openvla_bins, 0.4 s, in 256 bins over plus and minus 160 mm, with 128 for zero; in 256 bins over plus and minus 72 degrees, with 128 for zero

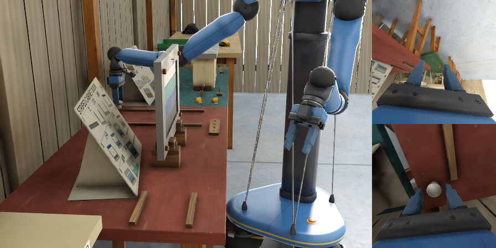R -333 -119 2102, 2 95 30, -17 30 -94, 56. L 320 66 1230, -39 90 -20, 74 17 -65, 48. Base. Camera 555, -1 -95 -30

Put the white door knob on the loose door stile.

128 140 131 128 128 128 151 128 128 128 128 128 128 131 128 128 128
